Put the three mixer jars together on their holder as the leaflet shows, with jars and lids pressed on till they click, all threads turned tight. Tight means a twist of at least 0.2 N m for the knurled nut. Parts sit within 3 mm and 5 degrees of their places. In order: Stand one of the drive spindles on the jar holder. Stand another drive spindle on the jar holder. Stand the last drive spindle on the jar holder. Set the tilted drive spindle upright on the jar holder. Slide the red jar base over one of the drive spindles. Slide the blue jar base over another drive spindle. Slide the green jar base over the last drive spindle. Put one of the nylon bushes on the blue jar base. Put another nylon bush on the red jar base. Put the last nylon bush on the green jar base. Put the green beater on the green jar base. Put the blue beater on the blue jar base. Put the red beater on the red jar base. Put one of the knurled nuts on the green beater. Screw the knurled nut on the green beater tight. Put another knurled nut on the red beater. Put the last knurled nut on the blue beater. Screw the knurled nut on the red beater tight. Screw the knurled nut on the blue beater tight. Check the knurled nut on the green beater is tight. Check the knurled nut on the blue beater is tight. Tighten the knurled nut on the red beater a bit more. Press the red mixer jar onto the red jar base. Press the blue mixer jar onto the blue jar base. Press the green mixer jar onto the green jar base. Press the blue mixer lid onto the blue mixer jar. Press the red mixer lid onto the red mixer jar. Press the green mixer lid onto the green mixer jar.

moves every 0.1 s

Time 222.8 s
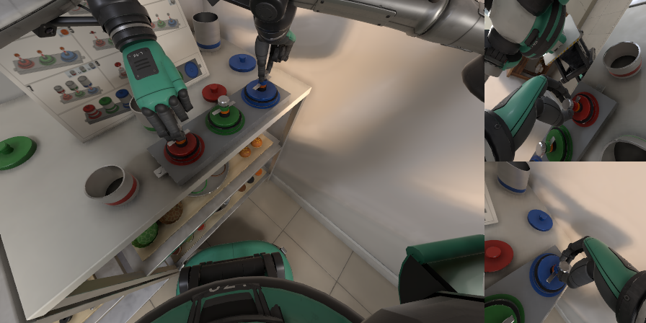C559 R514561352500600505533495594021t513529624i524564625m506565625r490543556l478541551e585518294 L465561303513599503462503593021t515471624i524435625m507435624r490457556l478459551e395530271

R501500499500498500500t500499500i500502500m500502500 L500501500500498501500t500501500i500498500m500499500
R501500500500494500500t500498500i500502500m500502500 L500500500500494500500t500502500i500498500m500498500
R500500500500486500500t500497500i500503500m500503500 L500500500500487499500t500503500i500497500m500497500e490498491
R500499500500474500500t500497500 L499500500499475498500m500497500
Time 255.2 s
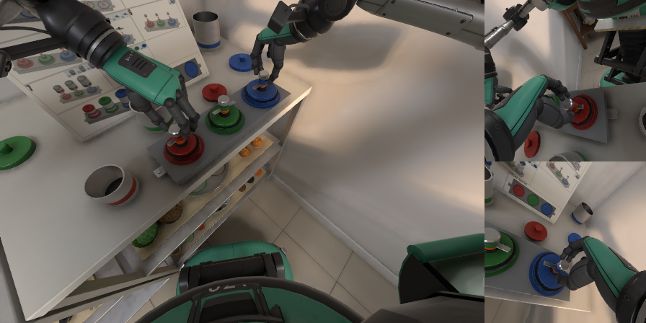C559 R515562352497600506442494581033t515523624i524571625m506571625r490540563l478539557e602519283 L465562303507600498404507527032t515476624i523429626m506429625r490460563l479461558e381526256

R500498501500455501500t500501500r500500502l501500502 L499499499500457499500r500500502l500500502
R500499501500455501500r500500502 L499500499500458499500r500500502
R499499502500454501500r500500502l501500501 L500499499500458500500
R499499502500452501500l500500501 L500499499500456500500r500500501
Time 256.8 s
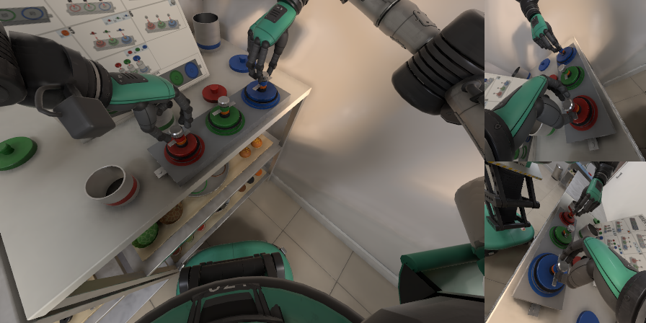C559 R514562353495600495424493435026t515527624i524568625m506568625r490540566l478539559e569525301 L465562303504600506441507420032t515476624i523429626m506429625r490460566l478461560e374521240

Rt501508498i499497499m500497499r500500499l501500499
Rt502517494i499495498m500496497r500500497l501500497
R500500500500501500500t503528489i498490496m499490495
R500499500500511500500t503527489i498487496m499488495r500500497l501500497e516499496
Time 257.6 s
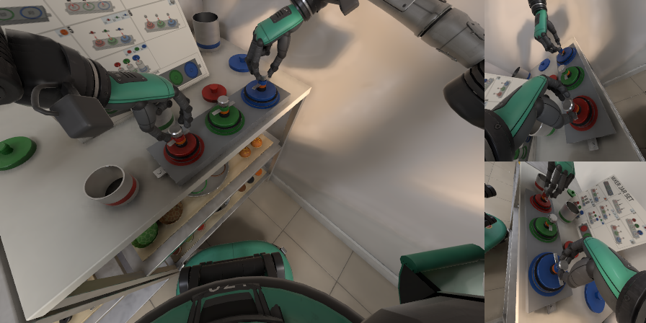C559 R514562353495600499401495489018t514532624i524564625m507565624r490540560l479539554e586526294 L465561303504600506441507420032t515476624i523429626m506429625r490460566l478461560e373521240

R500500498500553501500t505528489i497486496r500501497l500501498
R500500498500551501500e533489476
R500500498500547501500
R499500499501541501500t506528489i498486495r500501499l500501499
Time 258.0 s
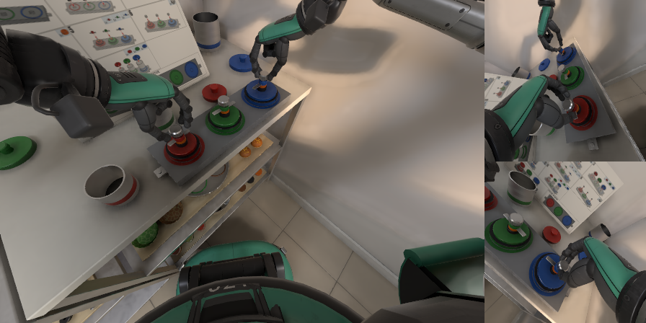C559 R515562352495600504418494556018t513532624i524564625m507565624r490541558l479540552e601522284 L465561303504600506441507420032t515476624i523429626m506429625r490460566l478461560e373521240

R499500499500535500500
R500500500500528500500
R500500500500521500500t507528488r499501499l500501499
R500499500500514500500
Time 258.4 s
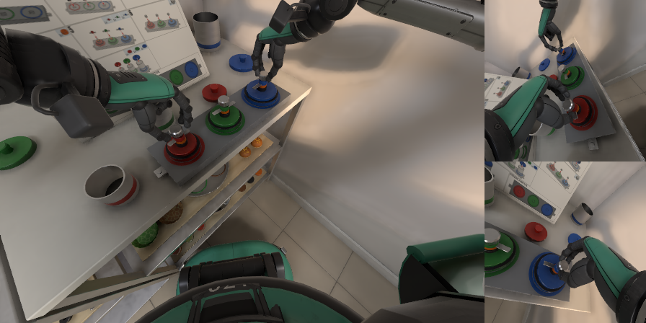C559 R515562352497600506443493582018t513532624i525564625m507565624r490542557l478542551e602520283 L465561303504600506441507420032t515476624i523429626m506429625r490460566l478461560e374521240

R500499500500509500500
R500500500500506500500
R500500500500505500500t508528488r500501499
R501500500500505500500e498495501
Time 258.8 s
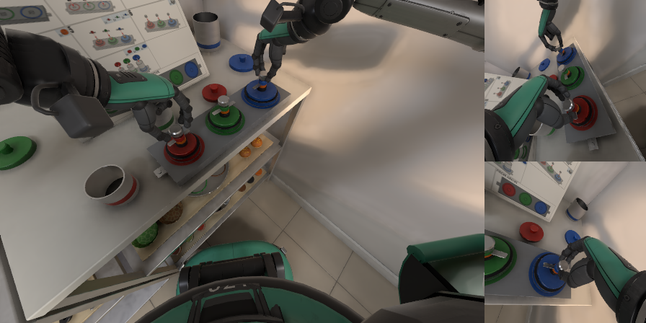C559 R515562352497600506451493587018t513532624i525564625m507565624r490543556l478542551e602519283 L465561303504600506441507420032t515476624i523429626m506429625r490460566l478461560e373521240

R501500500500505500500
R500500500500506500500
R500500500500498500500
R500500500500496500500t508528489
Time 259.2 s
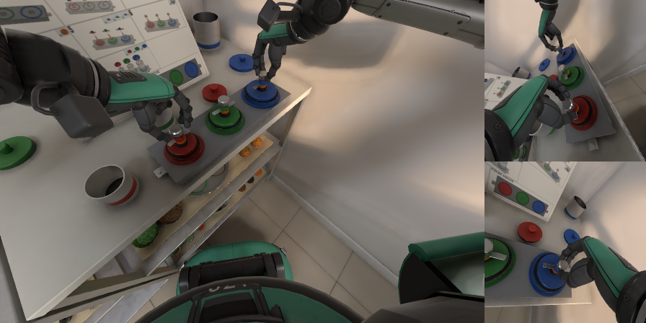C559 R515562352497600506452493587018t515532624i525564625m507565624r490543556l478542551e601518283 L465561303504600506441507420032t515476624i523429626m506429625r490460566l478461560e373521240

hold
hold
hold
R500500500500496500500t504516495i498492498m499492498
R500500500500492500500t500502500i500499500m500499500
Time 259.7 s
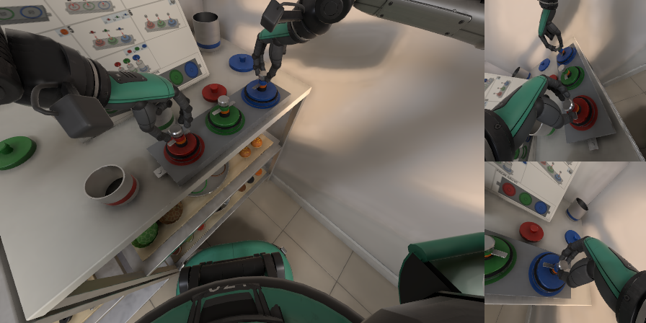C559 R515562352497600506448493585019t515531624i525564625m507565625r490543556l478542551e602518283 L465561303504600506441507420032t515476624i523429626m506429625r490460566l478461560e373521240

R500500500500493500500t500499500i500501500m500501500
R500500500t500499500i500501500m500502500
Rt500499500i500502500m500502500
Rt500498500i500503500m500503500
R500497500t500492500i500506500m500506500r500499502l500499501
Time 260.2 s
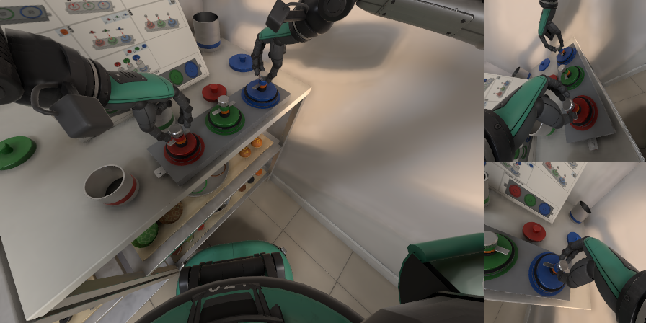C559 R515562352496600506445493583025t515528624i525567625m507568625r490543556l478542551e602519283 L465561303504600506441507420032t515476624i523429626m506429625r490460566l478461560e373521240

R500494500i499504500r500498506l501498505
R500490500t500495500m500502500r500500505l500499503
R500488499t500499500r500499503l501499505
R500487499r500500502l501499504
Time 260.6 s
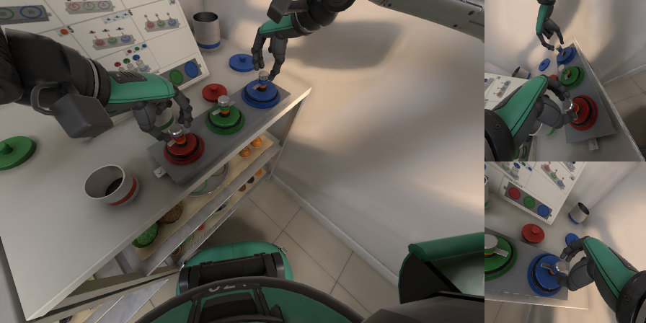C559 R515559352496600506445493583035t515521624i524571625m507572625r490542561l478540555e602518283 L465561303504600506441507420032t515476624i523429626m506429625r490460566l478461560e373521240

R500488500r500500502
R500493500r500500502l500499502
Rr500500502
Rr500500502l500500501
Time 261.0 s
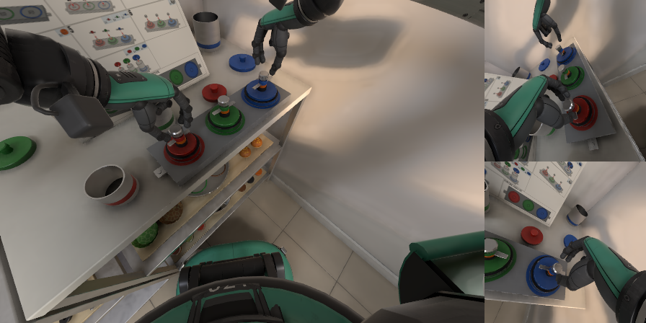C559 R515556352496600506445493583035t515522624i524571625m507572625r490541564l478539559e602517283 L465561303504600506441507420032t515476624i523429626m506429625r490460566l478461560e373521240

Rr500500502
Lt500498500i500504499m500502500
Rr500499501 L500499499500501500500t500496500i500506499m500508500
L500499499500502500500t500496500i500505500m500509500
Lt500496500i500503500m500504500
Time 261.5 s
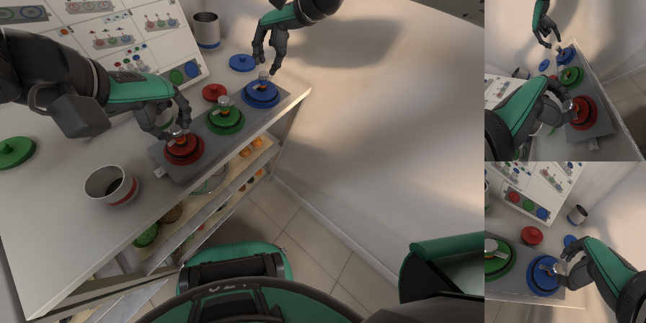C559 R515556352496600506445493583035t515522624i524571625m507572625r490540566l478539559e602517283 L465561303504600506440507420025t515474624i523434625m506434625r490460566l478461560e373521239

L500500500500503500500t500499500i500504500
L500500500500513500500t500501500i500502500
L500501500500525500500t501493499m500504499l500500499
L499501501500536500500t501487497i499504499m500506498r500500497l501500497
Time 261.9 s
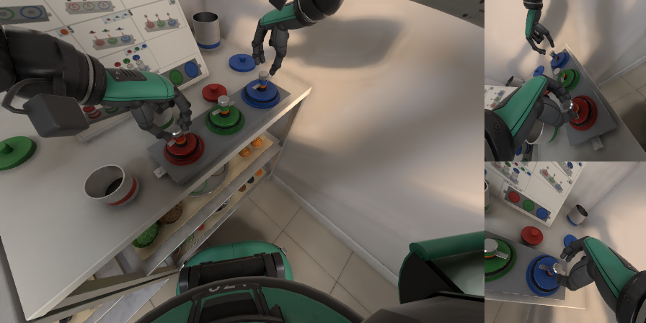C559 R515556352496600506445493583035t515522624i524571625m507572625r490540566l478539559e602517283 L465561303505600505426507434022t516473624i524436625m506436625r490460566l478461559e373522239

L499501501500543500500t500487497m500506498
L500501501500549500500t500488496i499506498m500507497r500500497l501499497
L500501501501554500500t499486496i499507498m499508497r500500497l501499497e516506535
L501501501501558500500t500485495i499508497
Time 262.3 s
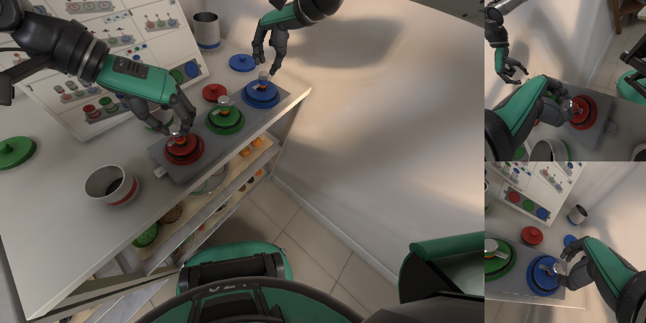C559 R515556352496600506445493583035t515522624i524571625m507572625r490540566l478539559e602517283 L465562303507600500400507496020t516471624i523436625m506437625r491460562l479460555e377524248

L501501501501559501500t500484495m500509497r500500497l500500498
L501501501500558501500m500508497r499500497l500500498e536502549
L501501501500557501500t499484495l500500498
L501501500500550501500
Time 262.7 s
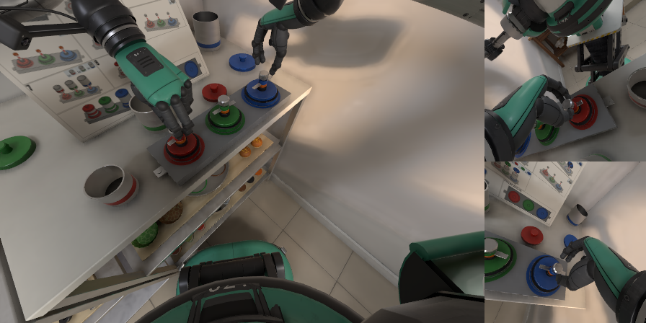C559 R515556352497600506445493583035t515522624i524571625m507572625r490540566l478539559e602517283 L465561303506600495431507572019t516471624i523436625m506437625r490460558l479460553e391526267

L501501500500539501500r500499499l500499499e529498525
L500501500500524501500
L499501500500511502500
Lr500499499l500499499
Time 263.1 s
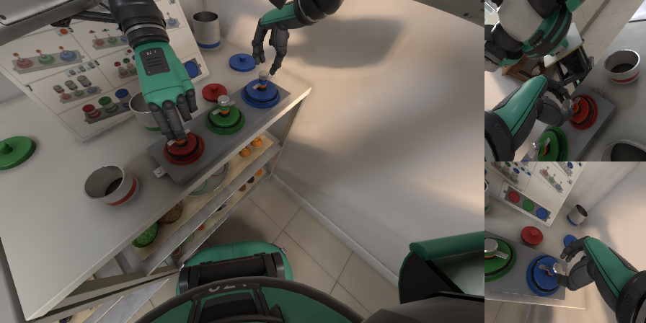C559 R515555352496600506445493583035t515522624i524571625m507572625r490540566l478539559e602517283 L465561303504600493463508592019t516471624i523436625m506437625r490460557l479459552e399525274

L500500500
Lt499485496i499507498
L500500500500499500500t500493498i500503499m500504499
L499500499t501500500i500499500m500500501r500500501l500501501
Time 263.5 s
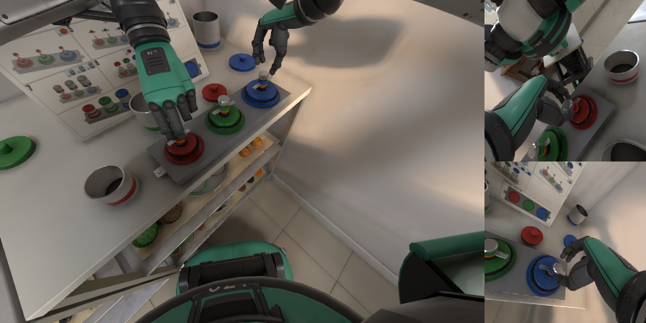C559 R515555352496600506445493583035t515522624i524571625m507572625r490540566l478539559e602517283 L465561303503600493463508593020t515471624i524436625m506437625r490459557l478458551e400525275

L499500499500499500500t500501500m500499500
L499500500500499500500t500501500i500498500m500498499
L499500500500495500500t500502500i500498500m500498499
L500500500500488500500t500503500i500497500m500497500
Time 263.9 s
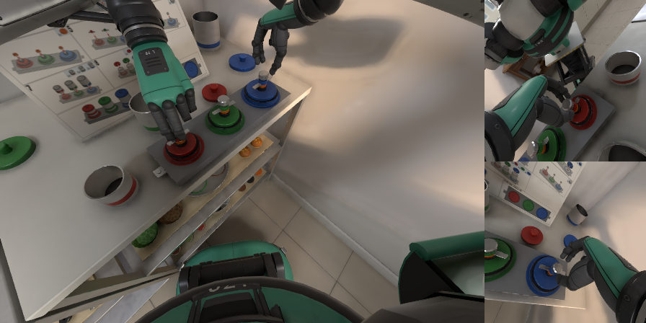C559 R515555352496600506445493583035t515522624i524571625m507572625r490540566l478539559e602517283 L465561303503600493458508590025t516473624i524433625m506434625r490459557l478459552e399525274

L500499499500477500500m500497500
L499499499500465500500m500496500r500501502l501500501e473499476
L499499499500456499500i500499500r500501504l501501504
L499499499500451499500t500501500i500499500l500501503
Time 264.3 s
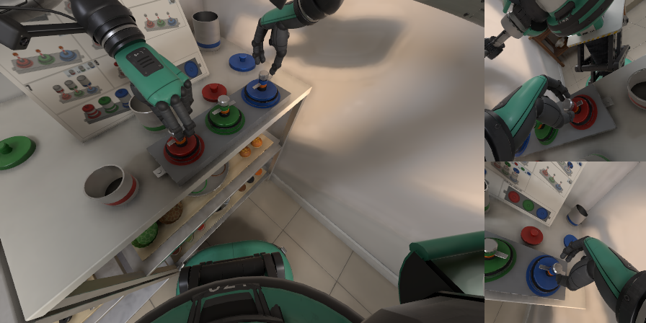C559 R515555352496600506445493583035t515522624i524571625m507572625r490540566l478539559e602517283 L465561302506600496418507556030t515475624i524431625m506430625r490460560l479460555e389526265

L499499499499449499500e468497458
L499499499500449499500i500499500r500500502l500500502
L500499499500449500500r500500502
L501499499500449500500r500500502
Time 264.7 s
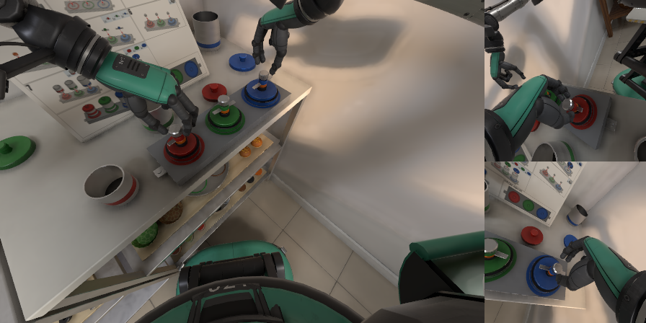C559 R515555352496600506445493583035t515522624i524571625m507572625r490540566l478539559e602517283 L465561303506600500401506485031t515476624i524430625m506430625r490460563l478460557e377524248

L501499499500450500500r500500502l500500502
L501499498500452499500r500500502e492491478
L501499499500459499500r500500502
L501499499500468500500l501500501
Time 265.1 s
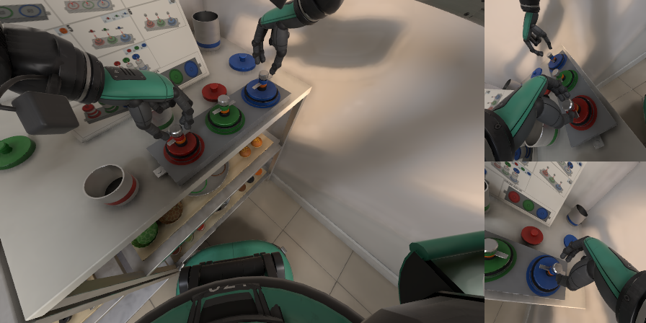C559 R515555352496600506445493583035t515522624i524571625m507572625r490540566l478539559e602517283 L465561302505600504426507433031t515476624i524430625m506430625r490460565l478461558e373521239

L500499500500479500500
L500499500500490500500
L500500500500497500500
L500500500
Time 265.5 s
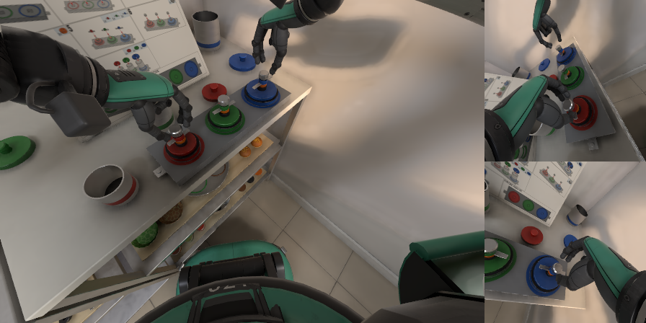C559 R515555352496600506445493583035t515522624i524571625m507572625r490540566l478539559e602517283 L465561302504600506441507420031t515476624i524430625m506430625r490460566l479461559e373520239

hold
L500500500500501500500t500496500i500504500m501505500
L500500500500502501500t500491500i500509500m501509500
Lt500497500i500501500m500501500
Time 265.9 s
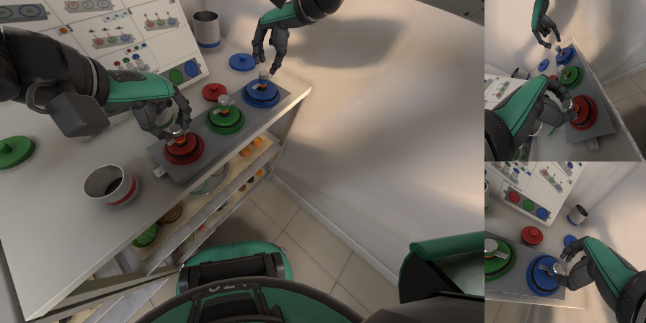C559 R515555352496600506445493583035t515522624i524571625m507572625r490540566l478539559e602517283 L465561302504600506440507421024t515473624i524434625m507434625r490460566l479461559e373520240

L500500500500501500500t500492498i499502499m499502499r500500498l500500498
L500500500500507500500t501485495i499504498m499504497r500500497
L500501500500519500500t501484495i499506498m500506497l501500497
L500501501500531500500t501485496i499508498m500507498r500500497
